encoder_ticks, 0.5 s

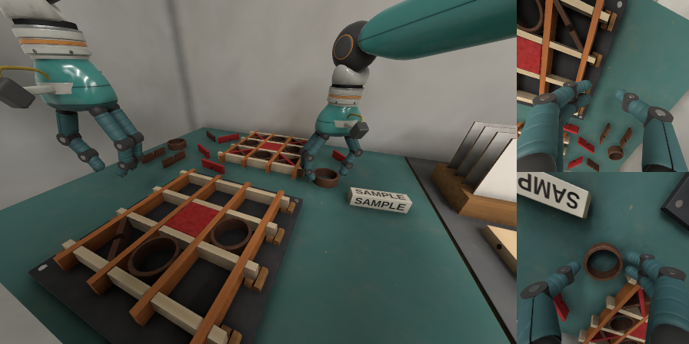R joints 89 26 -81 51 91 -78 -66, 586 -79 850, 0 1 -100, -31 95 1, 65, tips 0 -42 145, 12 41 147, -12 41 147. L joints 98 80 -99 113 96 -68 -36, 420 300 920, 1 1 -100, -6 100 1, 33, tips 0 25 145, 12 -25 147, -12 -25 147. Torso joints 480. Base. Head 10 30. Camera 197 15 1059, 85 15 -50, 17 -99 0
3059,2343,1130,2624,3081,1162,1300,65,0,-42,145,12,41,147,-12,41,147,3161,2957,917,3330,3141,1278,1634,33,0,25,145,12,-25,147,-12,-25,147,480,0,0,2048,2159,2390

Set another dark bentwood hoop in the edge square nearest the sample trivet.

3054,2340,1130,2620,3078,1167,1297,55,0,-37,145,12,36,147,-12,36,147,3161,2957,917,3330,3141,1279,1634,33,0,26,145,12,-25,147,-12,-25,146,480,0,0,2048,2159,2390
